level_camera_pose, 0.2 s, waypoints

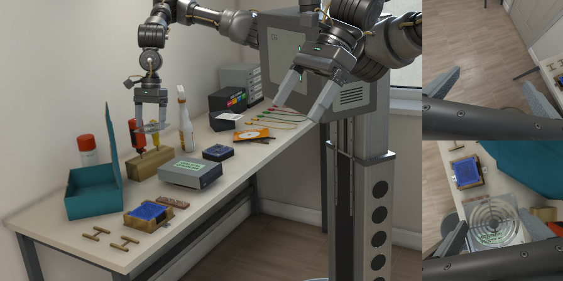R -251 486 1482, -13 96 -24, -82 3 58, 91. L 128 264 826, -59 76 -26, -38 2 93, 110. Base. Camera 1520, -4 35 93, 99 10 0
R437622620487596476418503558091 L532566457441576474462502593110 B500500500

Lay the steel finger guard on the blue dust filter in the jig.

R435629606487596476418504558082
